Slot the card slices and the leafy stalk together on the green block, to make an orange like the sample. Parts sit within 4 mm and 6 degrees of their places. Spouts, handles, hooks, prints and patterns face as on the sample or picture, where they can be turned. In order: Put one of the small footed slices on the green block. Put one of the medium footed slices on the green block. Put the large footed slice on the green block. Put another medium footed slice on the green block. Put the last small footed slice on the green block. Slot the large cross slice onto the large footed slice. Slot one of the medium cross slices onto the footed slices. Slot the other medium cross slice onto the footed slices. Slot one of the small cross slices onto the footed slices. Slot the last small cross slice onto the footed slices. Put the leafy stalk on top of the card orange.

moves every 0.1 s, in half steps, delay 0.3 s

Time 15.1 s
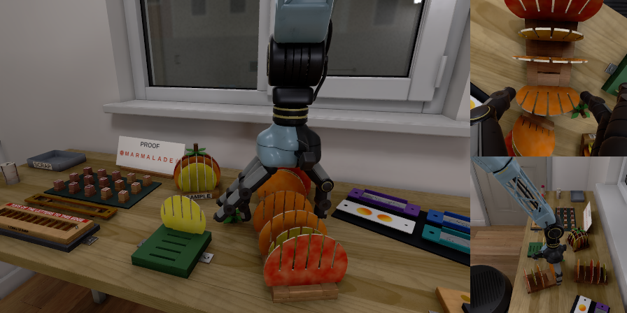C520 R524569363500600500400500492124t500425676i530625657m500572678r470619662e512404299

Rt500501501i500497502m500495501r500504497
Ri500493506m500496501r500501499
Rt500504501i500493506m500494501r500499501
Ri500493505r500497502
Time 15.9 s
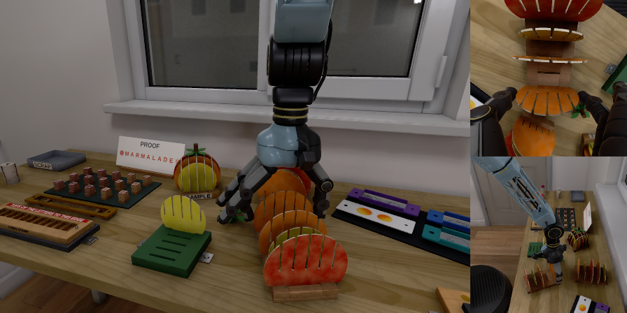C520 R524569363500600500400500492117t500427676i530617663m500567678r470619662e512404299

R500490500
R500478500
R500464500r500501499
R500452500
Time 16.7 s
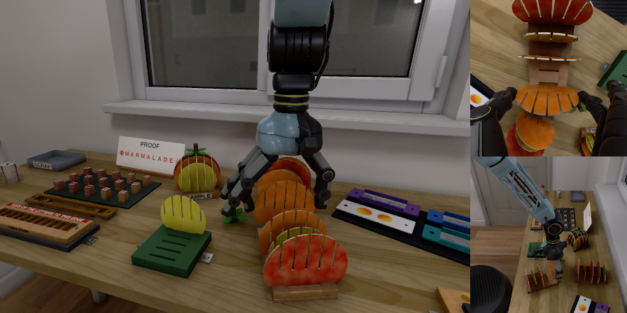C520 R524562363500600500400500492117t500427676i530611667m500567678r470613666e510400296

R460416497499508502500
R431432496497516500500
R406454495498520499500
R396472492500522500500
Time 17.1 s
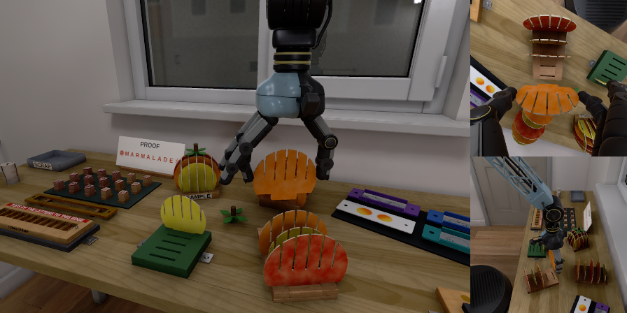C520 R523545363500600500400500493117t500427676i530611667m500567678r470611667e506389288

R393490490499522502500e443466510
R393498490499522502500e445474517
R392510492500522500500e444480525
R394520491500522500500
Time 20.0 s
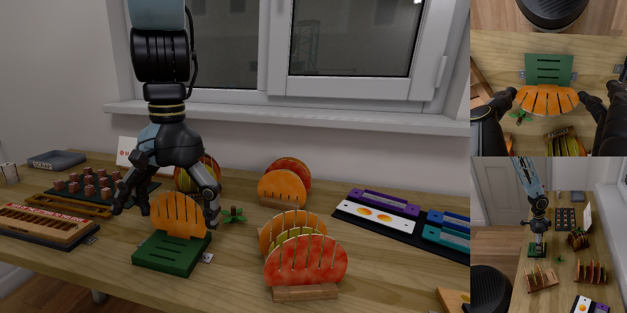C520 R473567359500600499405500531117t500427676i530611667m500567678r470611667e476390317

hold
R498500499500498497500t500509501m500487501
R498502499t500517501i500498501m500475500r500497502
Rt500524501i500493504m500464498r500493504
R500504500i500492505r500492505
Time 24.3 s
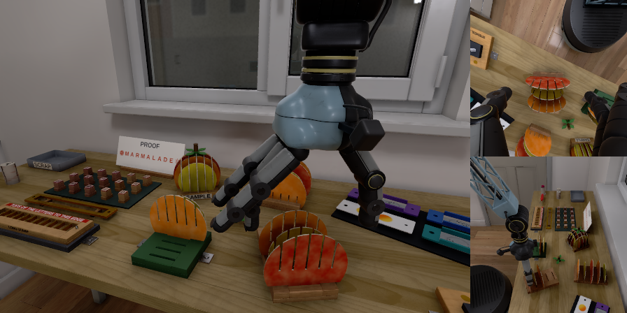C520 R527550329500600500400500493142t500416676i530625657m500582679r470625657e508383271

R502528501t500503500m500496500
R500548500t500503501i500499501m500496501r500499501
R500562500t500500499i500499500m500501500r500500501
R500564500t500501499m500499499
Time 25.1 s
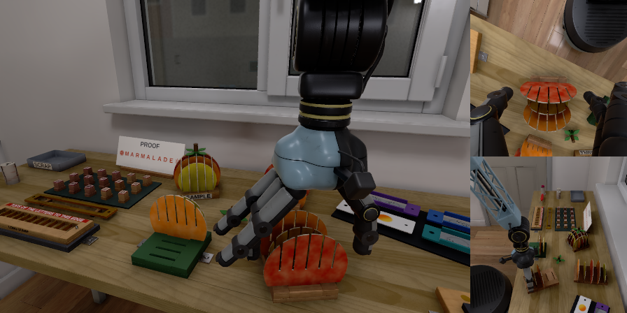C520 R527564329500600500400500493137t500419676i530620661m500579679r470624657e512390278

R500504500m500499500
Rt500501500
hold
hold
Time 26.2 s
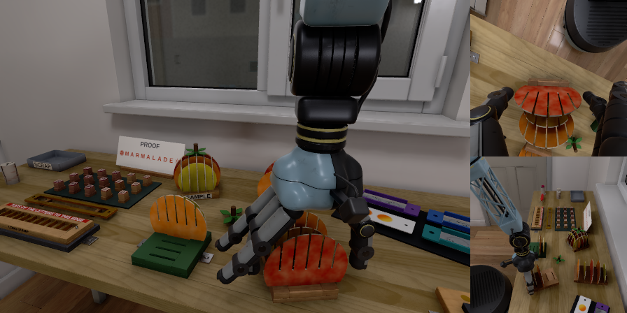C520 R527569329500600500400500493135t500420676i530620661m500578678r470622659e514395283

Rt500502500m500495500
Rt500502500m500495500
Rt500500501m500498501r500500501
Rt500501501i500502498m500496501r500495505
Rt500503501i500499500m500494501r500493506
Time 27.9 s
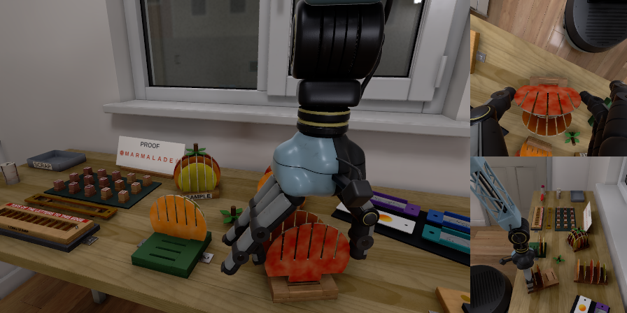C520 R527563329500600500400500493123t500424676i530615665m500571678r470611668e512390279

R461412519497508500500
R432430531498512499500
R408456543497516500500
R397476548497520500500
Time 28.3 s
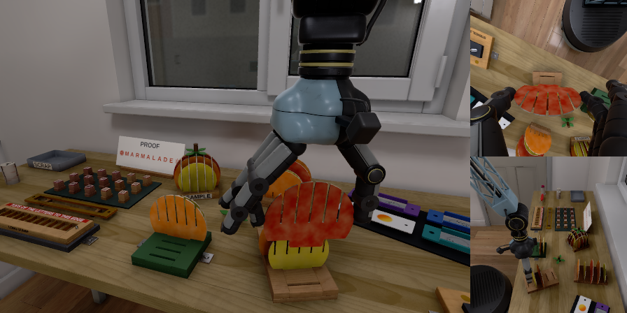C520 R526546330500600500400500494123t500424676i530610668m500571678r470612667e506380269

R395488547499520502500
R395496547499520502500
R395502547497520500500
R395510547497520500500
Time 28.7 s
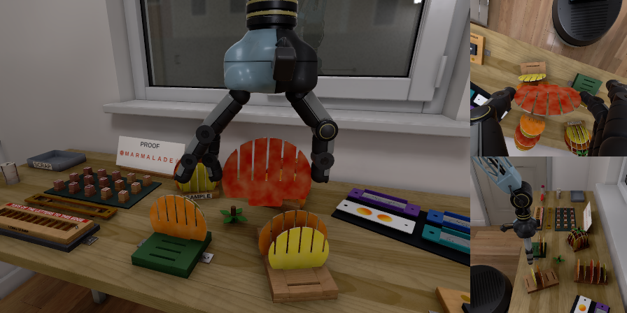C520 R509535337501600499400501505123t500424676i530610668m500571678r470612667e492372273

R398524546500518500500
R406540542500518500500
R426564532499514502500
R456588519499508502500
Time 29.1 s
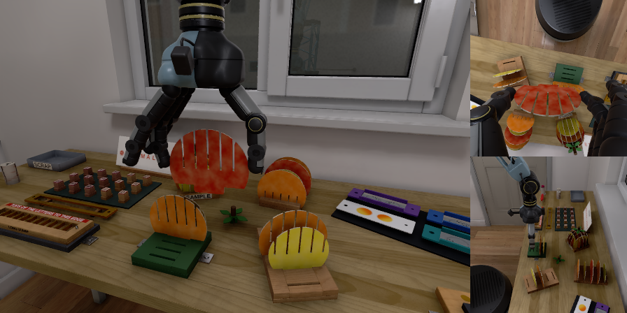C520 R487535347500600497402501520123t500424676i530610668m500571678r470612667e481370285

R482596507
R497586500
R500566500
R501546498501500498500
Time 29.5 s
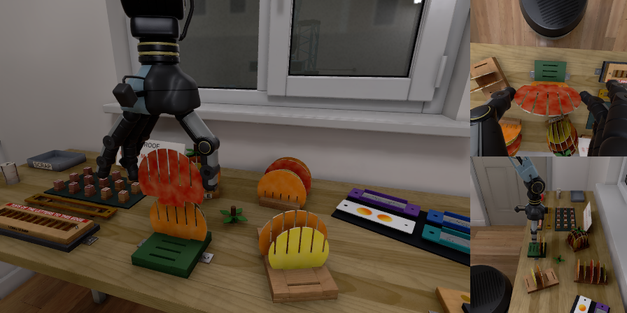C520 R472548354500600496405501530123t500424676i530610668m500571678r470612667e476377301

R501526498
hold
hold
R500500500
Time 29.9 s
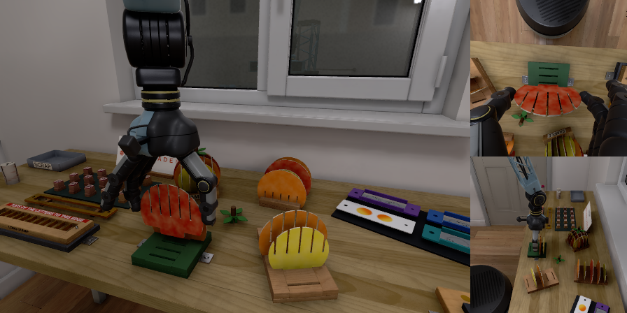C520 R471563354500600496405501530123t500424676i530610668m500571678r470612667e477387313

hold
R500502500
R500504500
R500506500
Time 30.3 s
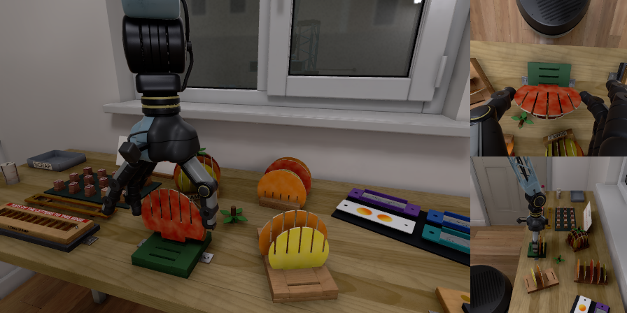C520 R471564354500600496405501530123t500424676i530610668m500571678r470612667e476387314

R499508502
R500510500
R500514500
R500512500
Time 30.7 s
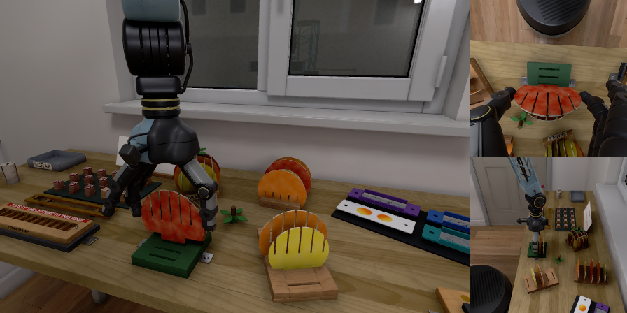C520 R471565354500600496405501530123t500424676i530610668m500571678r470612667e476388315

hold
hold
hold
R500506500
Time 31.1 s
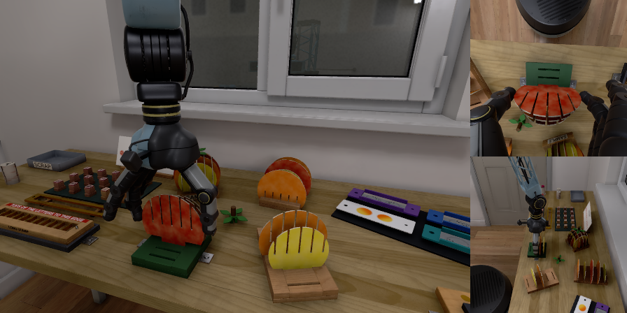C520 R471567354500600496405501530123t500424676i530610668m500571678r470612667e476390317

R500510500
R500512500
R500510500
hold
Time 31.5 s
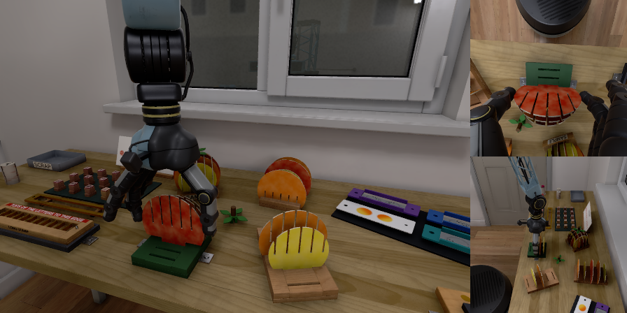C520 R471568354500600496405501530123t500424676i530610668m500571678r470612667e476390317

hold
R498502499
hold
Rt500502500m500496500r500504497
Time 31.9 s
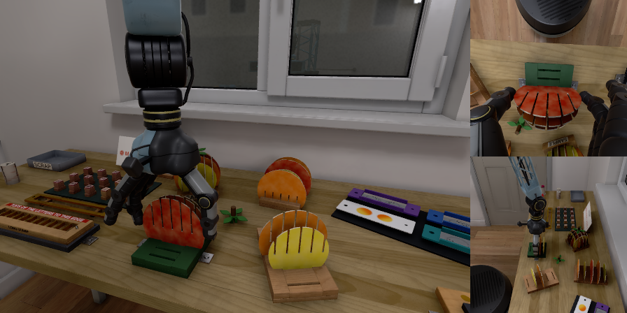C520 R471569354500600496405501530123t500424676i530610668m500571678r470612667e476391318

R500500500t500501500m500499500r500501499
R500498500t500499500m500501500r500501500
hold
R500496500t500499500m500501500
R500486500t500499500m500501500r500500501
R500470500t500497500m500503500r500501500
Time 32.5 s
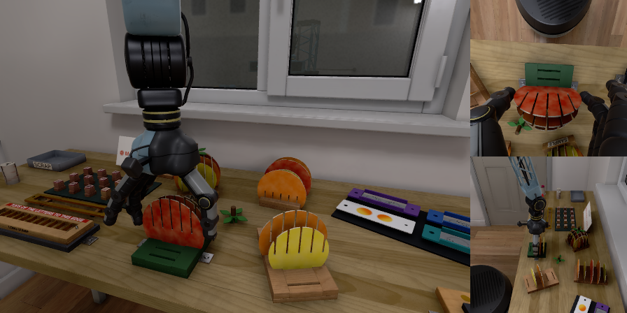C520 R471569354500600496405501530125t500424676i530610668m500572678r470611668e476391318

R500446500t500494500i500505497m500507500r500504497
R504428501t500494500i500509494m500508500e510454440
R521416498500496500500i500511492e521450426
R544418495500492500500i500509493r500506495
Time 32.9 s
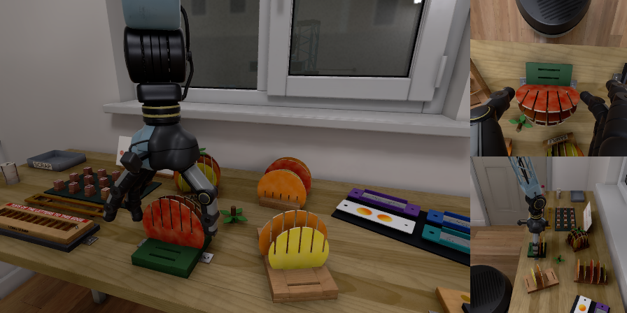C520 R471566354500600496405501530128t500422676i530610668m500573678r470611668e476389316

R570436490500486500500i500506495r500505496
R590460487500482503500r500505496
R604480485500480503500r500505496
R606490484502480501500i500501499r500505495
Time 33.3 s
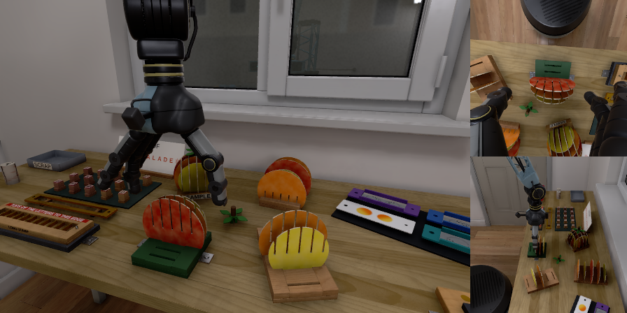C520 R475550353501600497404502527142t500416676i530621660m500581678r470616665e478379302

R604496485503480500500r500504496
R604502485503480500500r500504496
R602506484502482501500r500503497
R596510485502482501500
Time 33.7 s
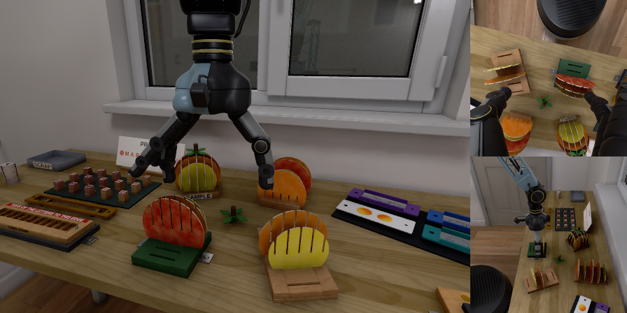C520 R495544351500600498401500514142t500416676i530624658m500581678r470621660e490378289

R580514487501484498500
R562518491501488498500r500503497
R538522496501494498500r500503497
R521520498501496498500r500503497
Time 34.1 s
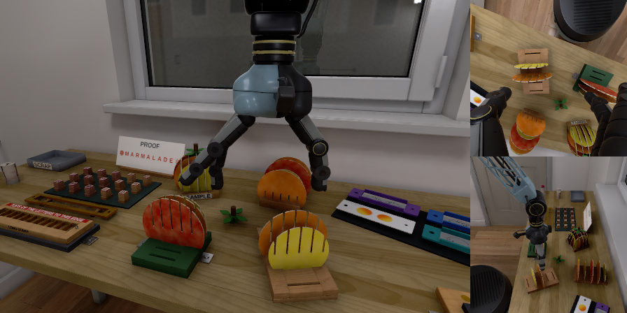C520 R516545347499600499400499500142t500416676i530625657m500581678r470619662e503383281

R508512499r500503497
hold
Rr500505496
R498500499r500506495
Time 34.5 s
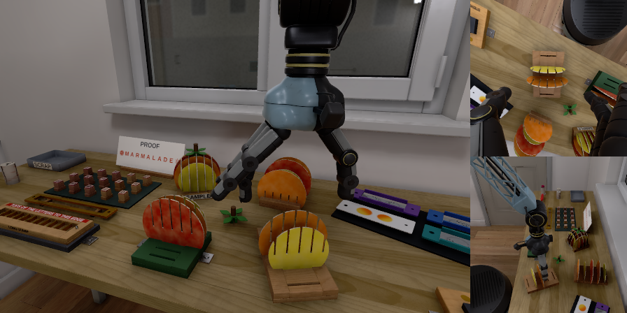C520 R526549346500600499400500493142t500416676i530625657m500581678r470617664e509387279

hold
Rr500505496
R500506500t500504500m500496500r500506494
R500520500t500506500m500495500
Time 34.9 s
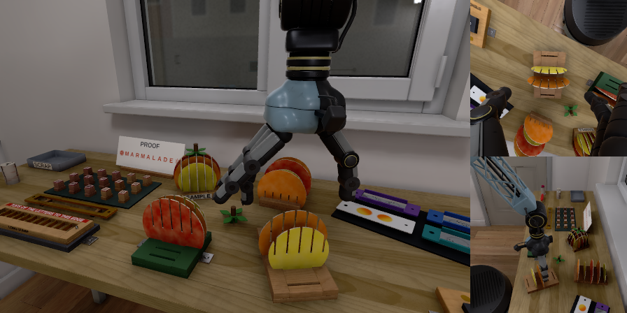C520 R526550346500600500400500493142t500416676i530625657m500581678r470618663e509388280

R500540500m500495500
R500558500t500503500
R497564500t500498500m500498500r500501500
R498562499500500500500t500502501i500497502m500493501r500498502
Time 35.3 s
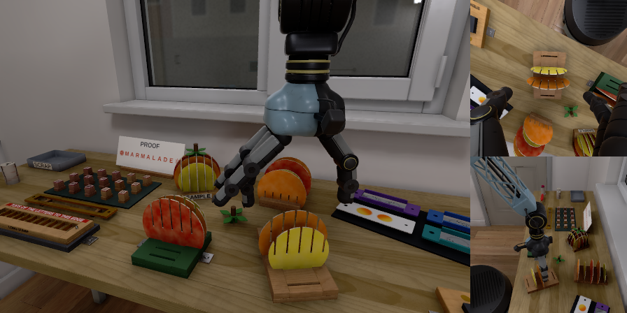C520 R526551346500600500400500493136t500419676i530625657m500578678r470623658e509389281

R498550499t500499500i500500499m500499500r500500501
R501536498t500501500i500501499
R500520500t500502500m500503500
Rm500502500
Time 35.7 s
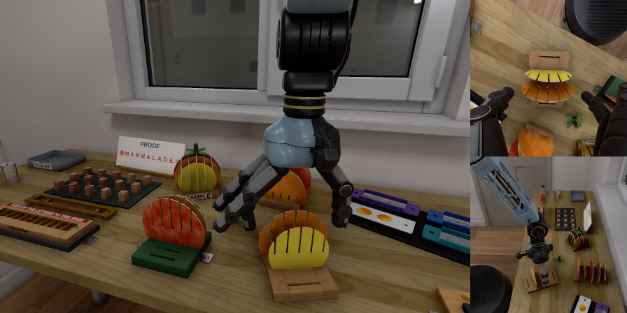C520 R526564346500600499400500493130t500420676i530624658m500574678r470625657e513396287

hold
hold
hold
Rt500501500m500499500
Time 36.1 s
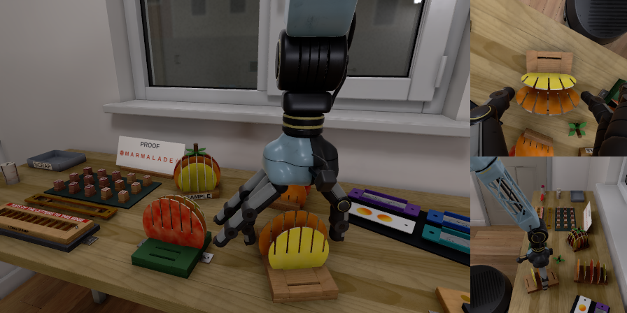C520 R526569346500600499400500493129t500422676i530625656m500575678r470625657e514400290

Rt500505500m500496500
hold
Rm500495500
Rm500495500
Rt500502500m500495500
Rt500498500m500499500
Rt500501500i500497503m500496501r500497502
Ri500493506r500494505
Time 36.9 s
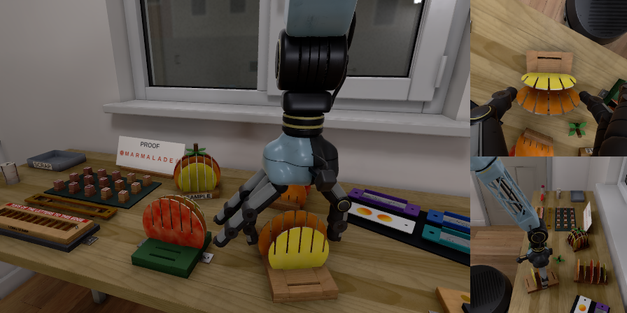C520 R526569346500600500400500493119t500427676i530625657m500570678r470625657e514399290

Rt500504500i500493506m500494500r500493506
Ri500493506m500495500r500493505
Ri500494505r500492506
hold
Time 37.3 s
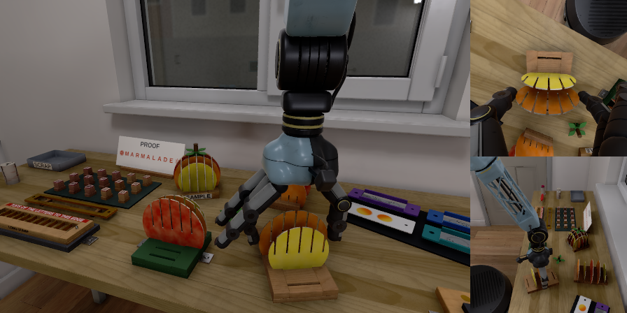C520 R526569346500600500400500493118t500427676i530621660m500568678r470621660e514399290

Ri500499500r500496503
R500490500i500501499
R500478500i500499500
R500462500i500496502
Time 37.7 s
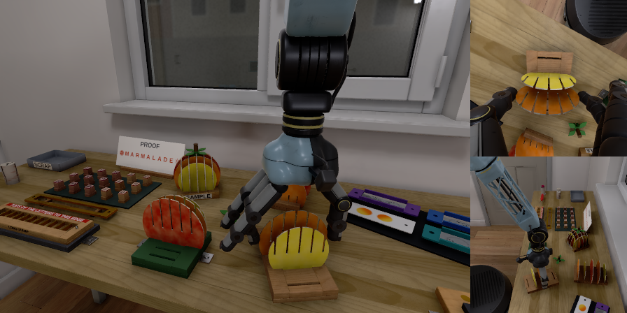C520 R526569346500600500400500493117t500427676i530614666m500568678r470613666e514399290

R500450500e495472466
R499434502e491464458
R498424499e482456457
R492410501
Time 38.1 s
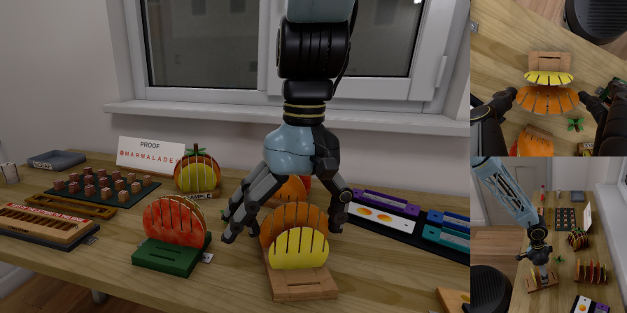C520 R526564346500600500400500493117t500427676i530612667m500568678r470611667e513397288

R480406503499504502500
R452416504499510502500
R422438504497516500500
R400460508497520500500
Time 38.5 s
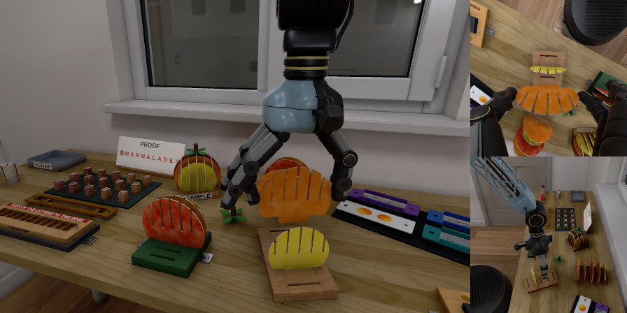C520 R525547346501600500400501493117t500427676i530610667m500568678r470611667e509387279

R390478508497520500500
R388490506497520500500
R388498506497522500500
R388508506497522500500
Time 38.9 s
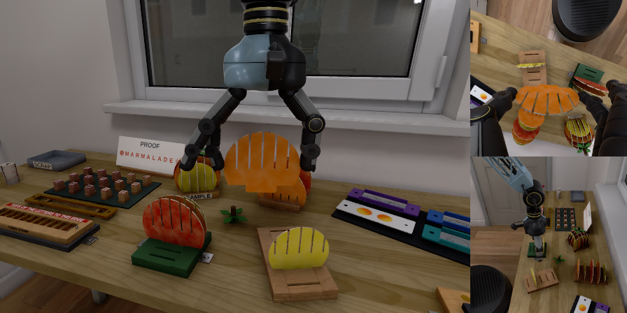C520 R508535347500600499400500505117t500427676i530610667m500568678r470611667e497376277

R392518507497520500500
R401536506497518500500
R412556504497516500500
R443578503499512502500
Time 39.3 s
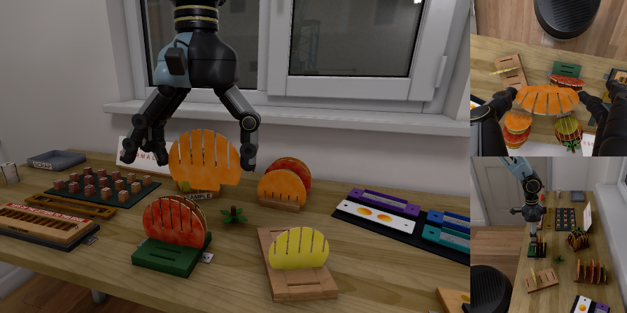C520 R485536348501600497402501520117t500427676i530610667m500568678r470611667e483371284

R474592501
R494588501
R498574499
R498552499
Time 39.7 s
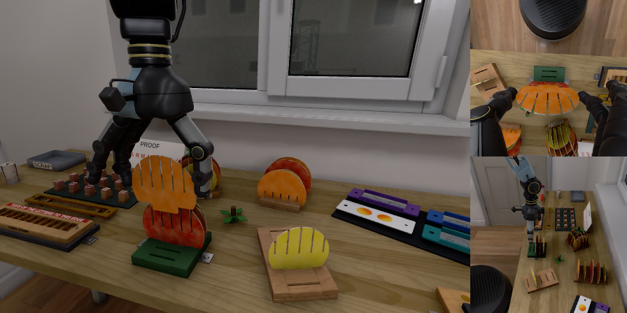C520 R470549349500600495405501531117t500427676i530610667m500568678r470611667e475375298

R501534498
R500518500
R500506500
hold
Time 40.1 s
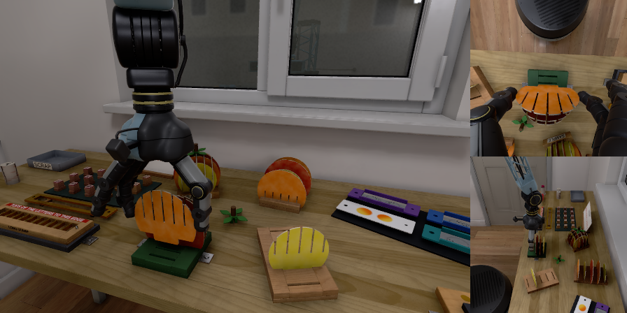C520 R469563349499600495405501530117t500427676i530610667m500568678r470611667e476385311

hold
hold
R500502500
R500506500
R501508498
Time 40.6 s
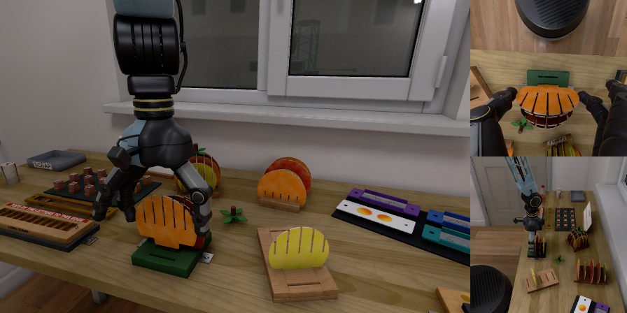C520 R469564349499600496405501530117t500427676i530610667m500568678r470611667e476386313

R500508500
R500512500
R500514500
R502510501501500498500
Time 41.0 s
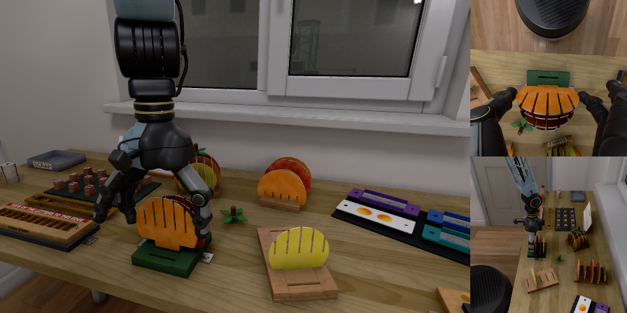C520 R470565349499600496405501530117t500427676i530610667m500568678r470611667e476387314

hold
hold
hold
R498504499
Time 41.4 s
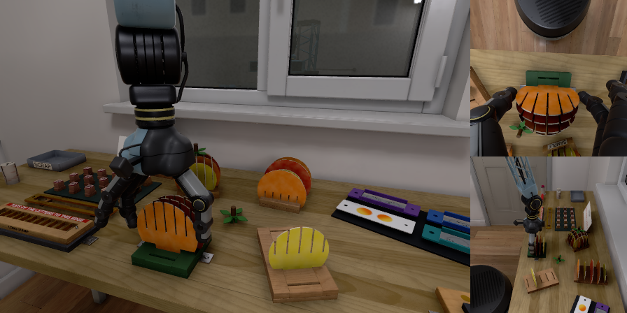C520 R470568349500600496405501530117t500427676i530610667m500568678r470611667e475389316

R498508499
R500510500
R500510500
hold
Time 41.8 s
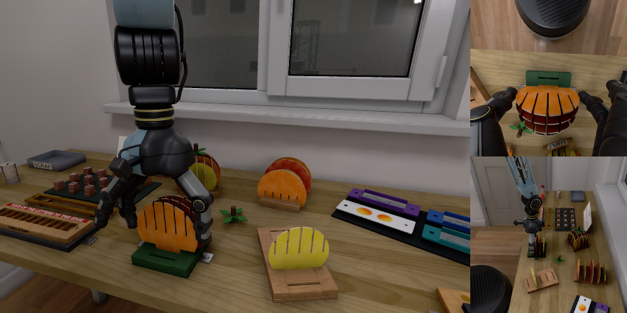C520 R470568349500600496405501530117t500427676i530610667m500568678r470611667e475389316

hold
hold
Rt500502500m500498500
R500500500t500499500m500499500
